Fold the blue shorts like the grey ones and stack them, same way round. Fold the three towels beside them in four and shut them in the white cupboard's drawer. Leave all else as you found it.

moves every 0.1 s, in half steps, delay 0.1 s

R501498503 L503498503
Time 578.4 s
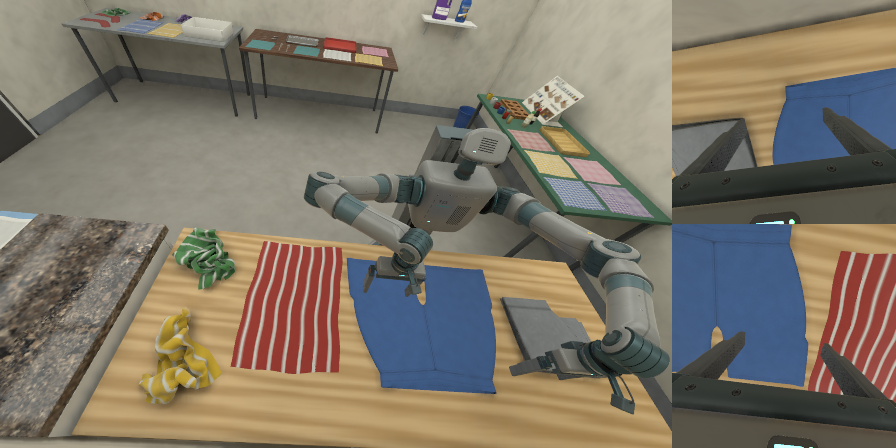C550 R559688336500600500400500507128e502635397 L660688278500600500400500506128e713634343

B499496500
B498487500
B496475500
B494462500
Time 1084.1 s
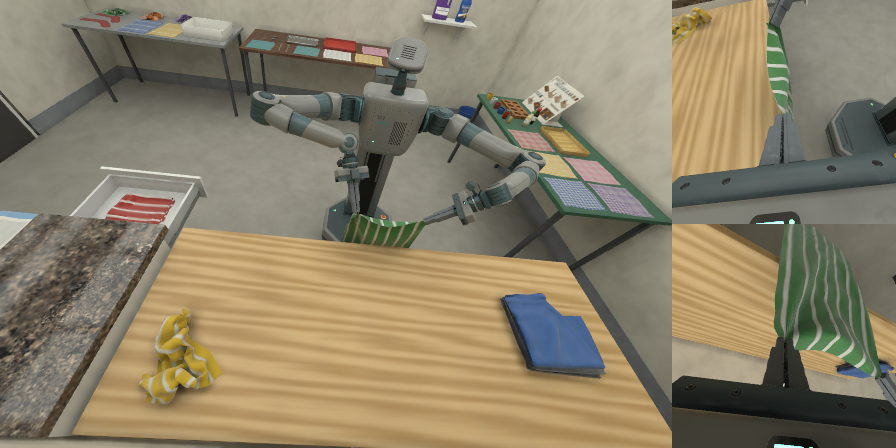C550 R539685419518573434596500527003e444618484 L610685412430571507510500600002e720643465

R499496502496546501500
R499496502496542501500
R499498502496538501500
R499498502496530499500
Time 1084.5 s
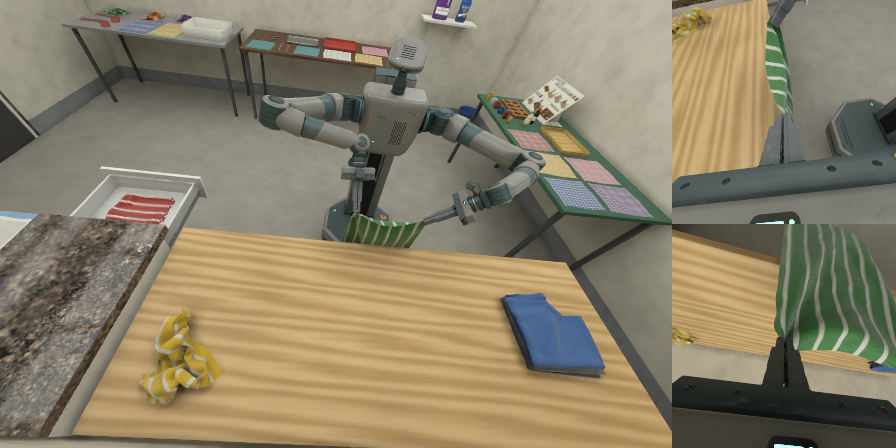C550 R539685419502571430600500503003e454617475 L610685412430571507510500600002e720643465

R499498504498522499500
hold
hold
hold
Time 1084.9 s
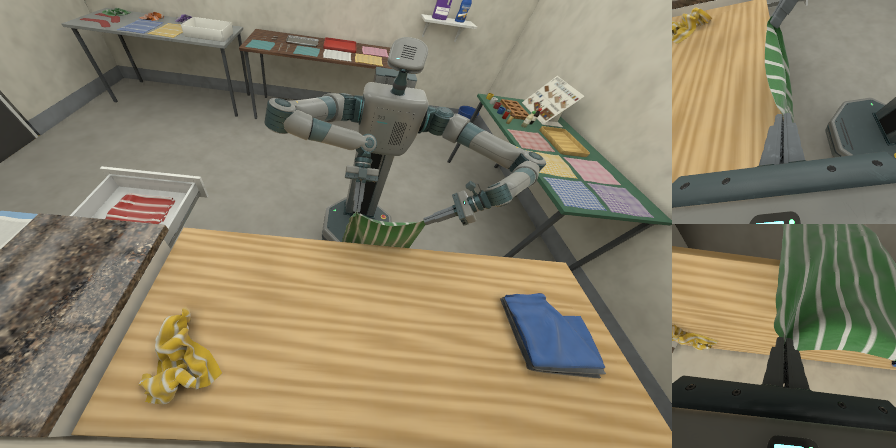C550 R539685419494571430600500491003e461616470 L610685412430571507510500600002e720643465

hold
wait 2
R497500501
R493500502e499496504
R489500503
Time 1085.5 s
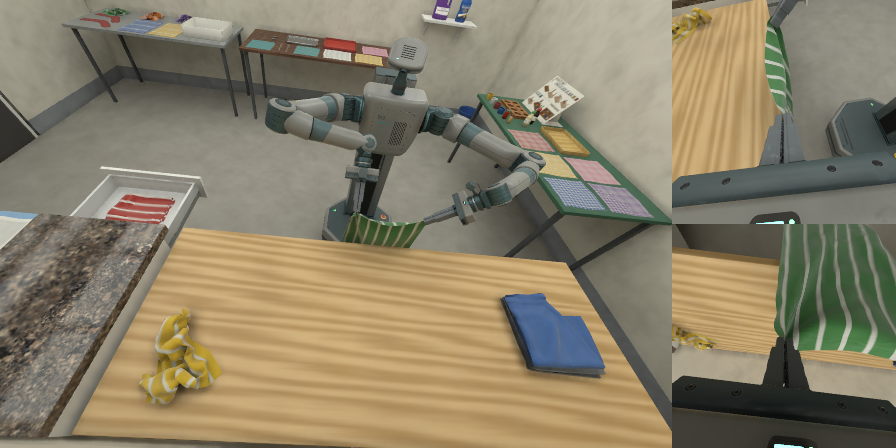C550 R539685419493571430600500491003e461616469 L610685412430571507510500600002e720643465

R487498502
R484498503
R484498503
R484498503
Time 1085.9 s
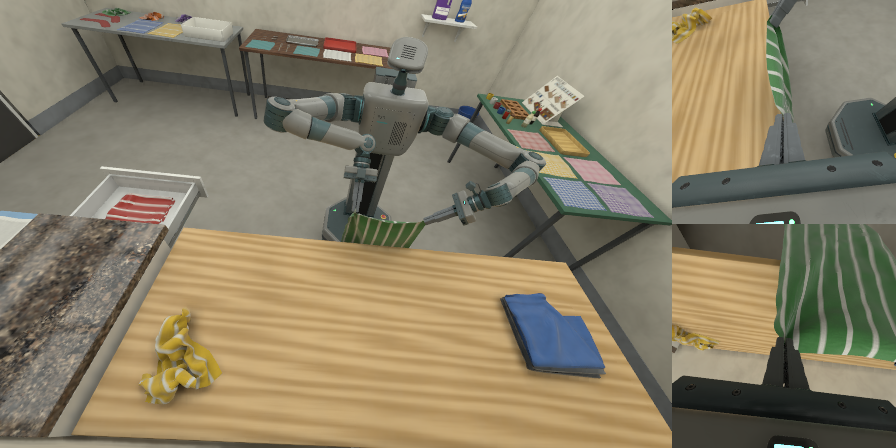C550 R537685419493571430600500491003e460616471 L610685412430571507510500600002e720643465

R484500503
R484500503500502500500
R499498502500500500500 L499498502
hold
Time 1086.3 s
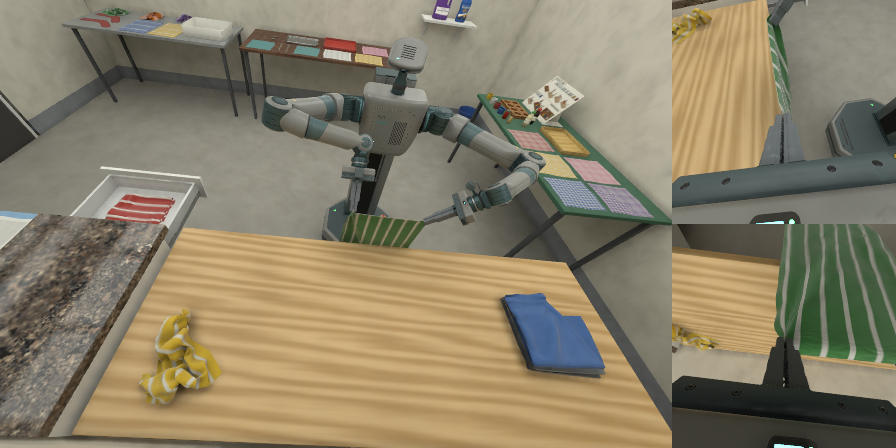C550 R535685419494571430600500491003e457616472 L610685412430571507510500600002e719643465

hold
hold
hold
hold
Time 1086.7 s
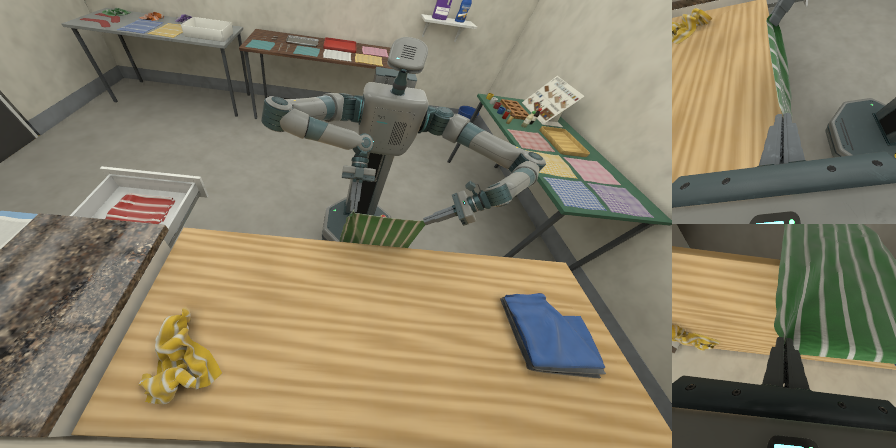C550 R536685419494571430600500491003e458616472 L610685412430571507510500600002e719643465

hold
hold
hold
R497508495502502501500 L499506496
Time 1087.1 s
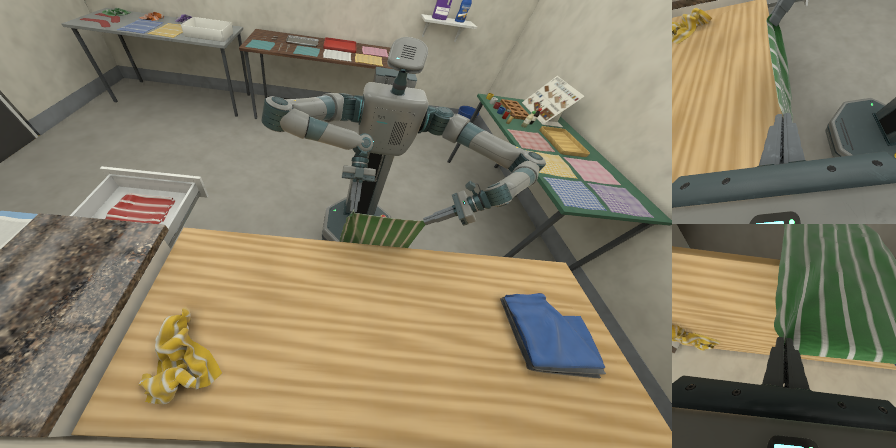C550 R536685419494571430600500491003e458616472 L610685412430571507510500600002e719643465

R496516486506502500500 L496514486503502499500
R496530473511502499500 L494528473506502500500
R496540461513502498500 L494538460509504499500
R494548454515502499500 L494546454509504499500
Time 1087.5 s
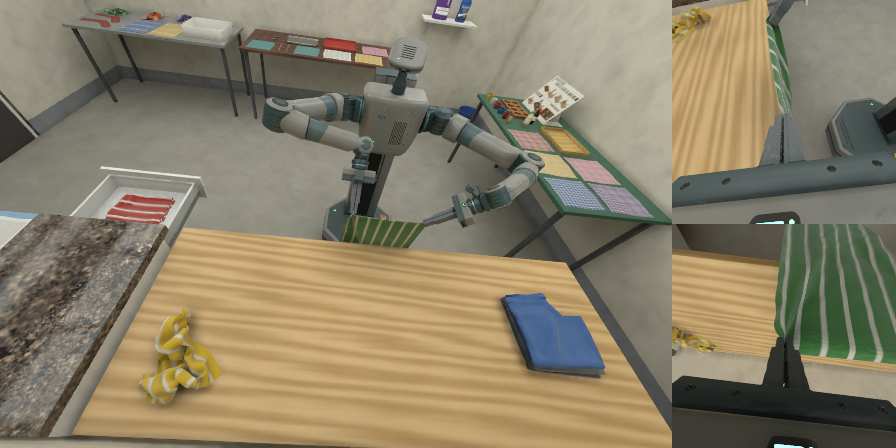C550 R536687417493573432600500490003e458618471 L609687410430571508510499599002e718644463

R495550452517502499500e509524486 L495548452509504499500
R495550452517500499500e511520487 L495550452509502499500
R495548452517500499500e513518485 L495548452509502499500
R495548452518500497500e513520485 L495550452509502499500
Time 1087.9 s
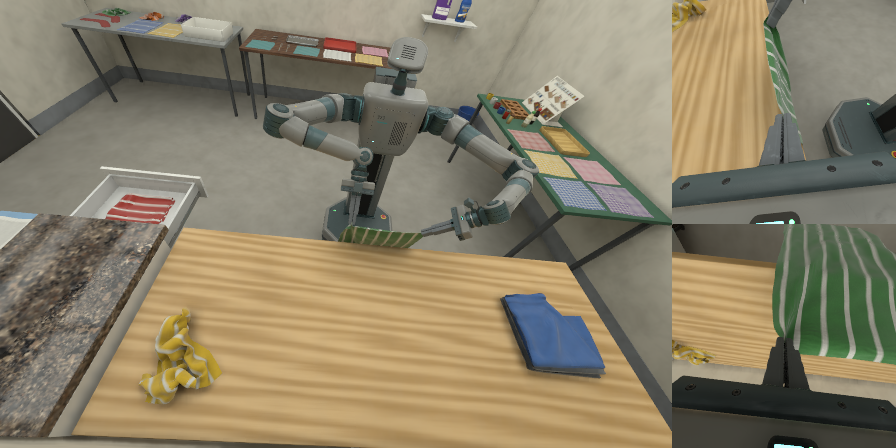C550 R535695409493579439599500489003e459621469 L608695402430570514513494599002e711649458

R493550451520500498500 L495548452509504499500
R493550451522500497500 L495550452509504499500
R493548451524500497500 L495550452509504499500
R493548451524500497500 L495548452507504498500e429522460
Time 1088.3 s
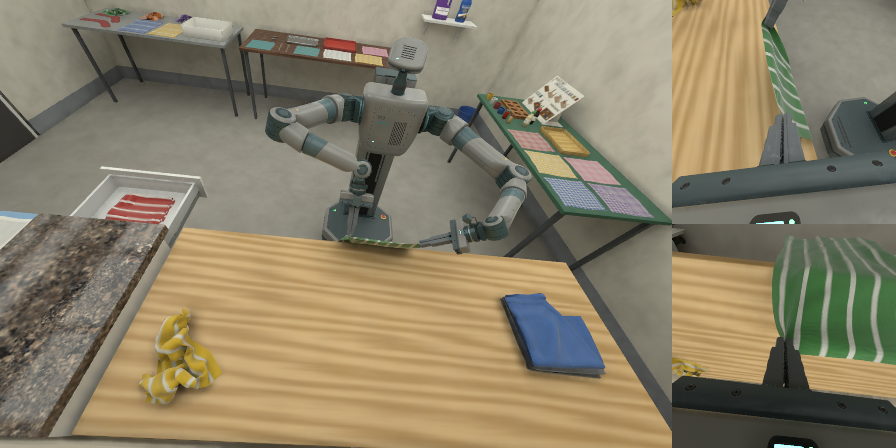C550 R534702402494584446599501490003e461624467 L608702395431570518514489598002e703653452

R495548452524500497500 L495548450507502498500e423520458
R495548452524500497500 L495548450507502498500
R495548452524502497500 L497548453509502499500
R496544454522500497500 L495546456507504498500
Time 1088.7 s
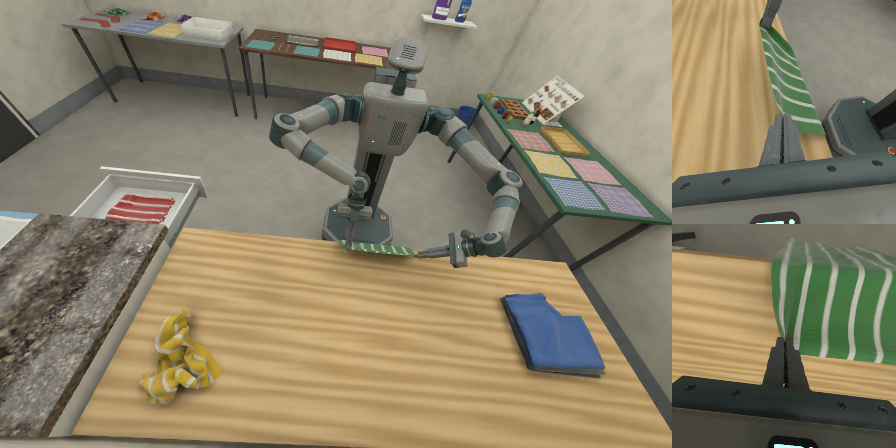C550 R533710394495591458599501490003e465628463 L607710387431569523516484597002e692657446

R494538460520500498500 L496540461507504498500
R495530469516500497500 L497532470
R497522478511500497500 L499522479
R497512489 L499512489501500498500
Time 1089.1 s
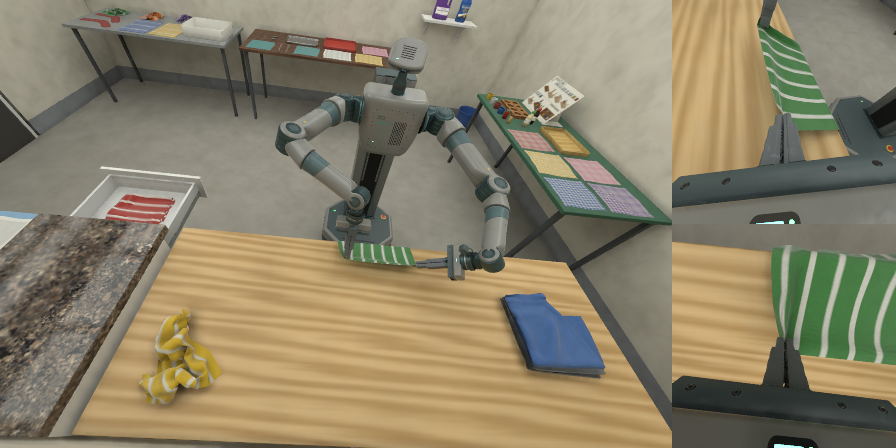C550 R532718386497596471599500490003e471632459 L606718379432568528518479596002e679660441

R499504496 L499506496501500498500
hold
hold
hold
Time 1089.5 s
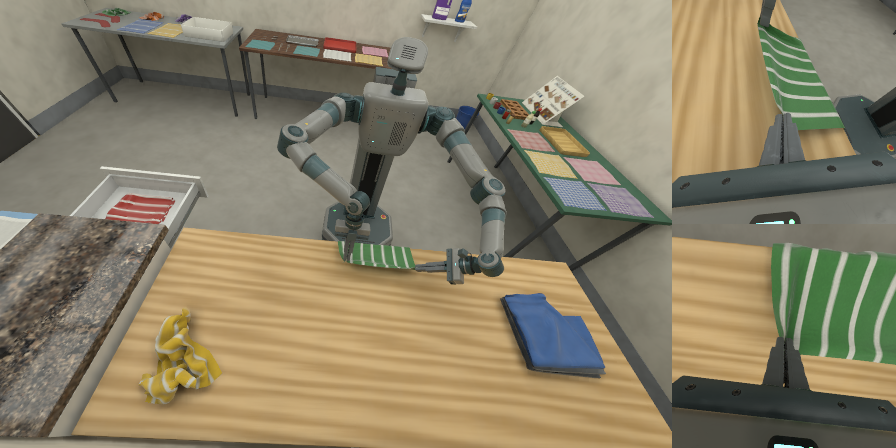C550 R532720385498597474599500490003e472634458 L606720377432568528518479596002e675661440

hold
hold
L501496504
hold
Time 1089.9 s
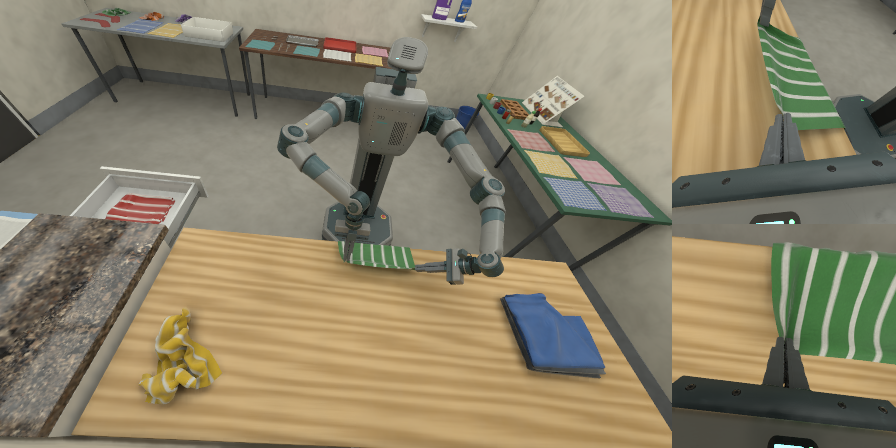C550 R532720385498597474599500490003e472634458 L606720377433568528518479596002e674661440

hold
hold
hold
B501500500
B505500500
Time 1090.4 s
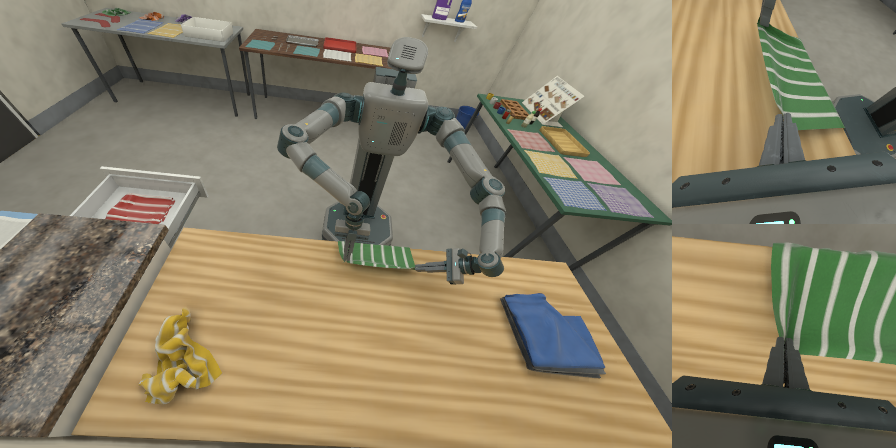C550 R532720385498597474599500490003e472634458 L606720377433568528518479596002e675661440

B511500500
B517500500
B522500500
B528500500
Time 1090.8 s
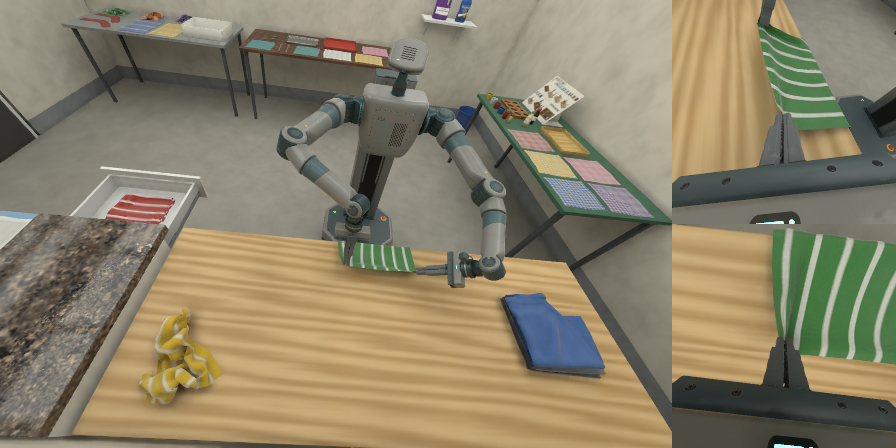C550 R532720380498596474599500490003e472634454 L605720372433568528518479596002e674661436

B533500500
B537500500
B540500500
B544500501
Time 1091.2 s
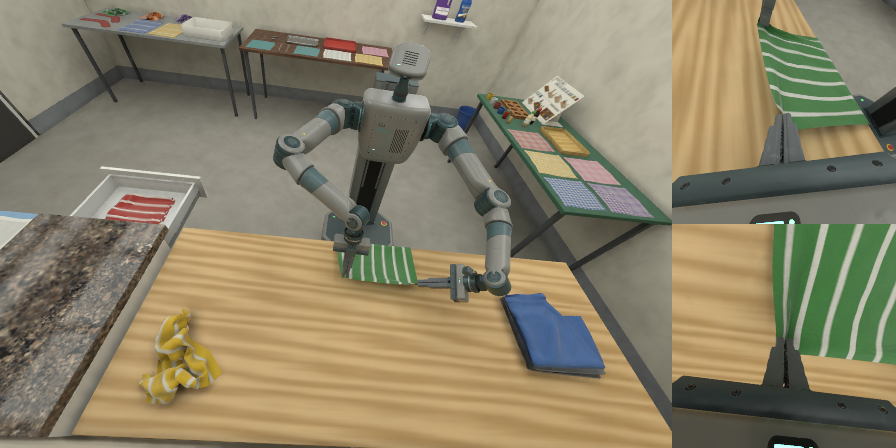C550 R530720365498597474599500490003e471634441 L604720358433568528518479596002e673661422

B547500501
B550500500
B552500500
B553500500
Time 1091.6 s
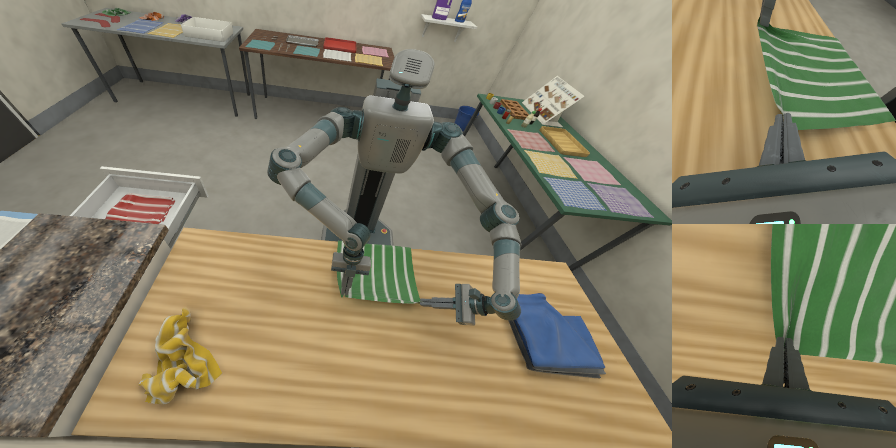C550 R529720348498597474599500490003e469634421 L603720340433568528518479596002e671661403

B554500500
B554500500
B553500500
B552500500
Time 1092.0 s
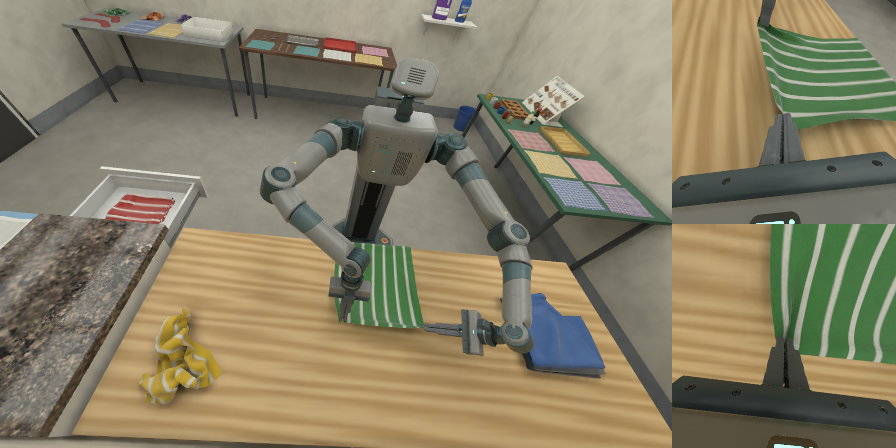C550 R527720322498597474599500490003e467634399 L600720315433568528518479596002e669661380

B550500500
B548500501
B544500501
B541500500
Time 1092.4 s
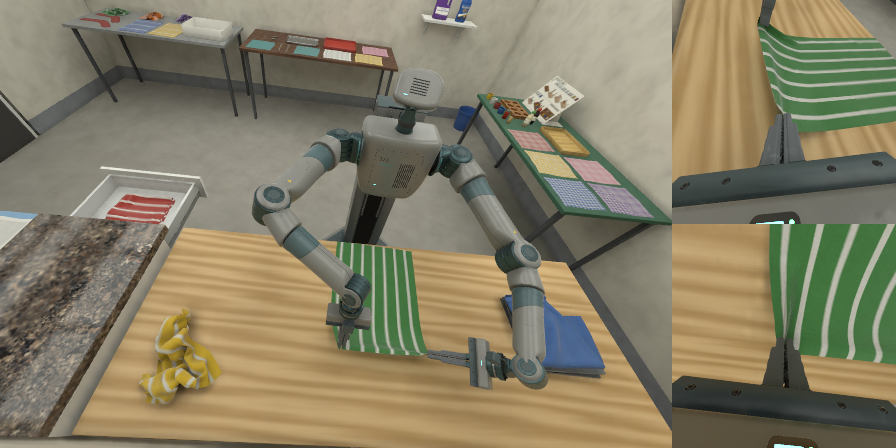C550 R525720301498597474599500490003e465634377 L599720294433568528518479596002e668661359

B537500500
B533500500
B527500500
B522500500
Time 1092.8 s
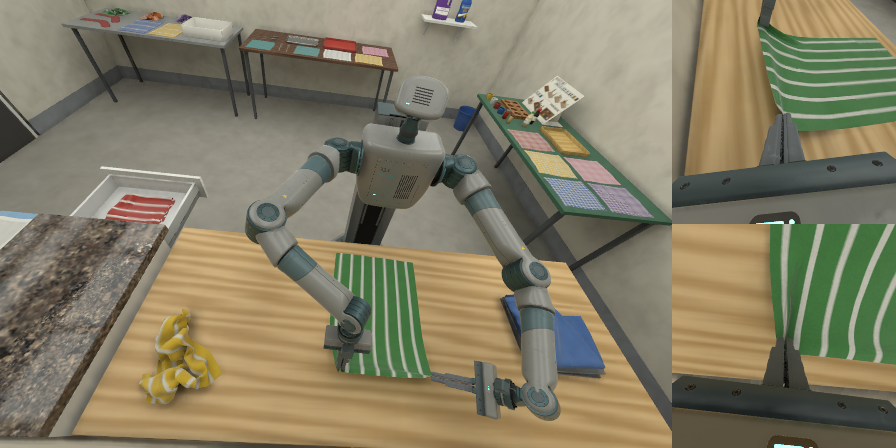C550 R524720286498597474599500490003e464634361 L597720278432568528518479596002e666661343

B517500500
B511500500
B505500500
hold
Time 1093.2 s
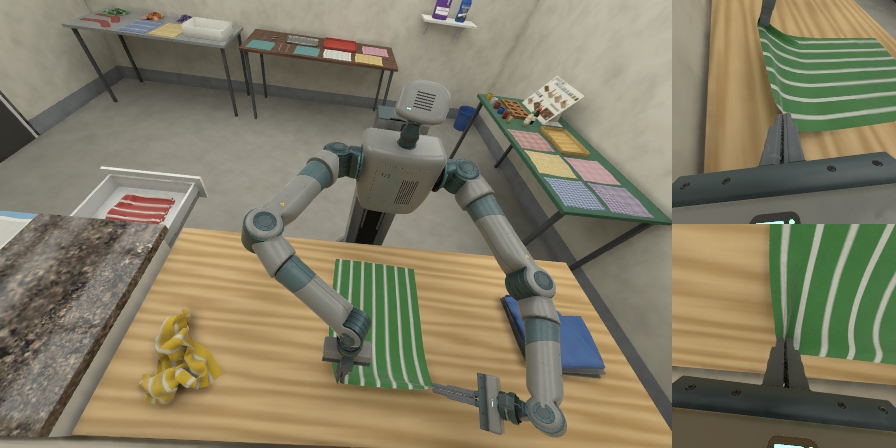C550 R523720280498597474599500490003e463634354 L597720272433568528518479596002e666661336

hold
hold
hold
hold
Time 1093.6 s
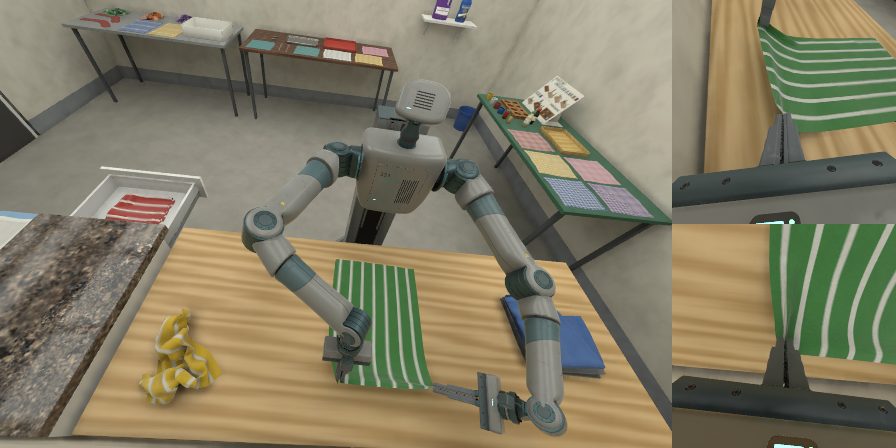C550 R523720280498596474599500490003e463634353 L597720273432568528518479596002e666661335

R499498502
hold
L501496504501498498500
R499498502 L499498502505494497500
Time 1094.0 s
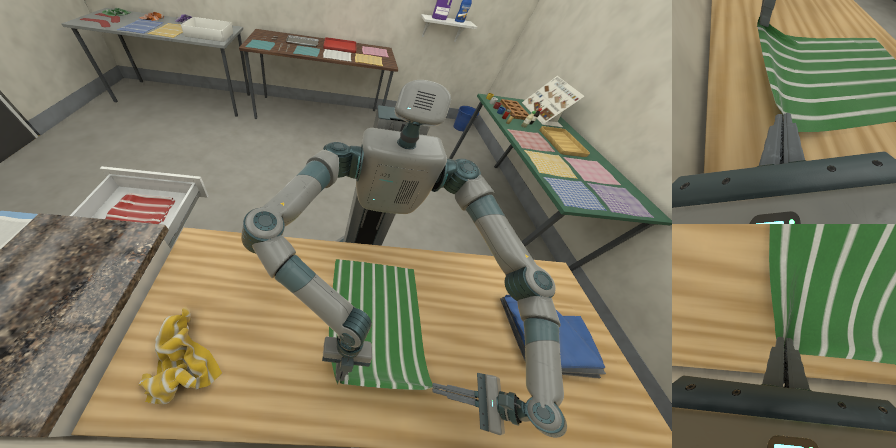C550 R523720280498597474599500490003e463634353 L597720272433568528518479596002e665661335

R499500497 L498498499509488497500
R499504496 L497500497516478495500
R498506493 L497502497521470494500
R498506493502500501500 L497504495525466494500
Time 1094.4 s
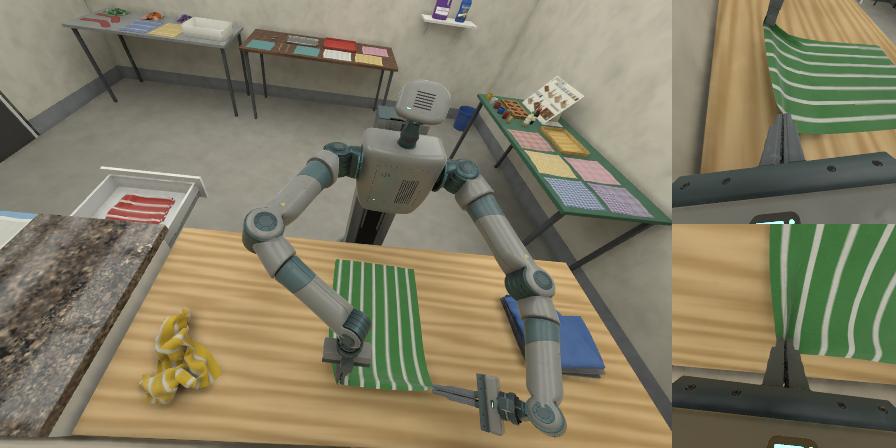C550 R523720279498597474599500490003e463634353 L596720272432568527510473596002e665661335

R499506491 L497506495528464492500
R499508491 L498506493528466492500
R499510491 L498508493528466492500
R499510491 L498508493525468494500
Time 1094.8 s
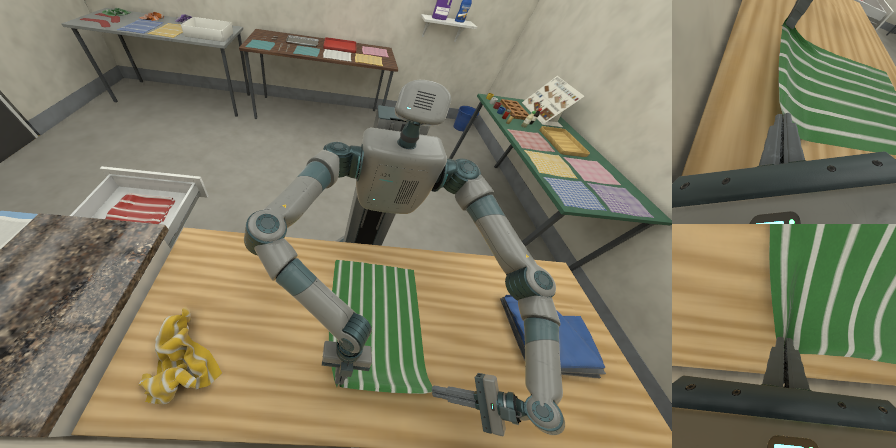C550 R523722277497597475599500490003e465635352 L596721270430567523491459591002e667662336

R499508491 L496508494525468494500
R499508491500500500500 L496508494523470493500
R499508491 L497508495523470495500
R499510491 L497506495523470495500e493500496
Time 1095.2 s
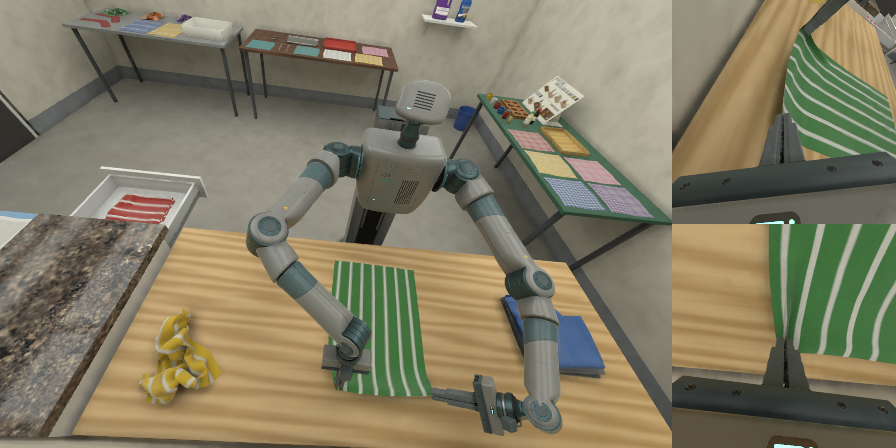C550 R523724276497597475599500490003e466637352 L596723269429567521475448582002e667663336

R499510491 L498506493521472494500
R498510493 L498506493521472494500
R498510493502500501500 L498508493521472494500
R498510493 L497508495521472494500
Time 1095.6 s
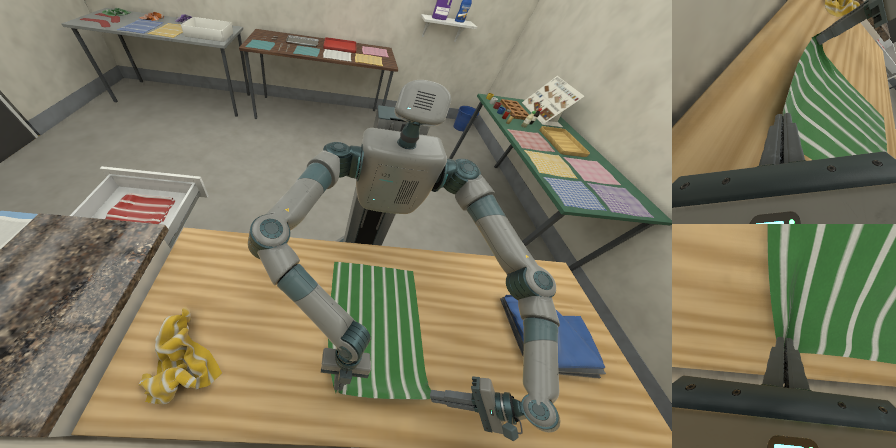C550 R522726274497597475599500490003e467638351 L595724267428567517461440570002e668662336

R501510492 L499508496521474494500
R501510492 L500508494521474494500
R499510491 L497508495519476494500
R498510493501500498500 L497510495518476495500
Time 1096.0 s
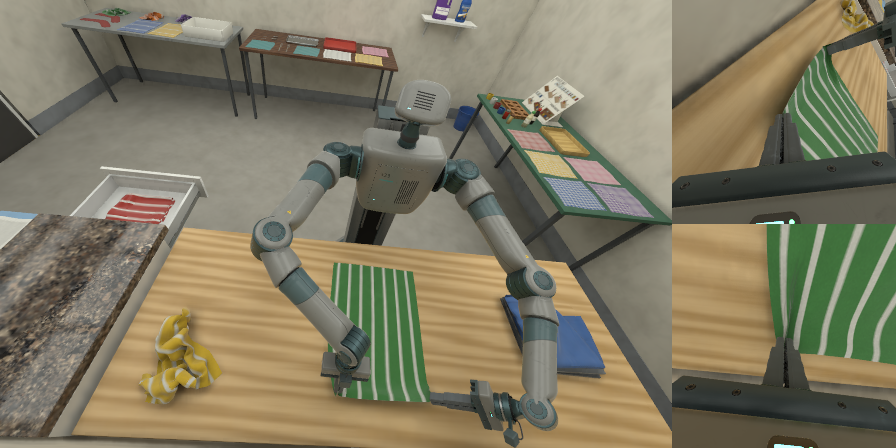C550 R523728272497597476599500490003e469640350 L595726266427567515450434556002e668663337

R498510493 L497510495516478495500
R498510493503500499500 L497510495516478495500
R498510493 L497508495516478495500
R498510493 L497508495516480495500
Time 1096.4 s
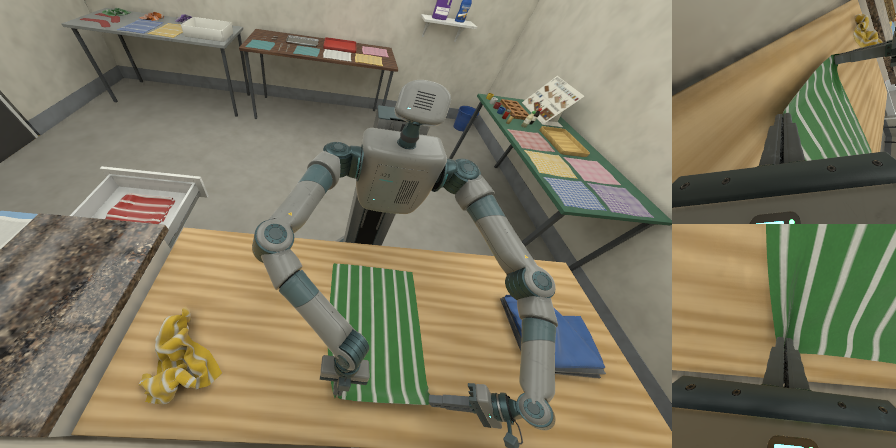C550 R522729271498597477599500490003e470641350 L595728264428568512442431543002e668663337

R498510493 L497508495516480495500
R500510494 L497510495516480497500
R498512493502500501500 L499510496514480496500
R498512493 L499510497514480496500
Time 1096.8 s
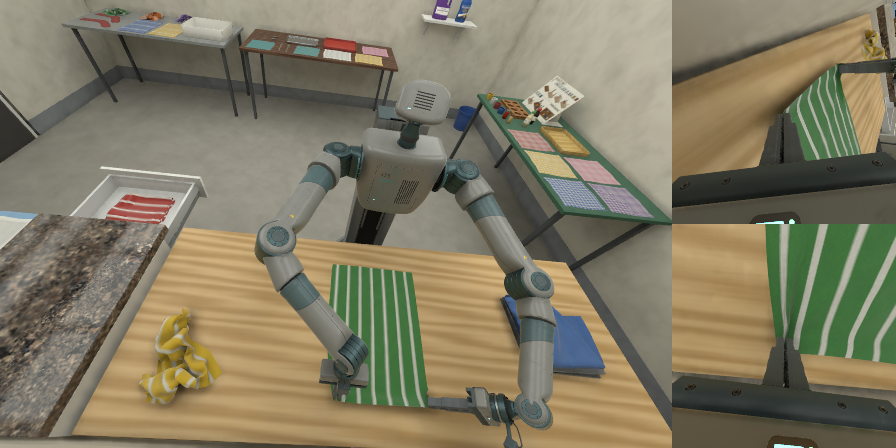C550 R522731269498597478600500490003e471643349 L595730263428569510436429530002e667664336

R500512494 L499508497514482496500
R498510493 L497508495514482496500e479498493
R499510496 L497508495514482496500
R497510495500500500500 L497508495512484495500
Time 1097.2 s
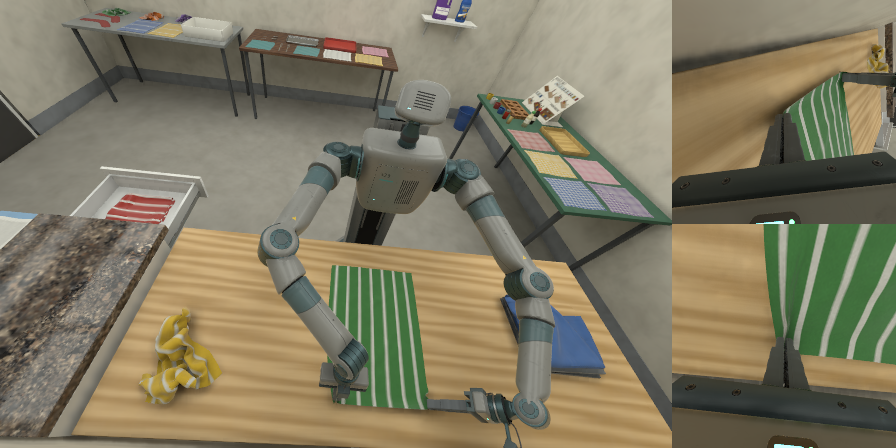C550 R522734268498598479600500490003e473644348 L594732262429569508433428518002e667664336

R497510495 L499508497512484495500
L498506499509488497500
hold
hold
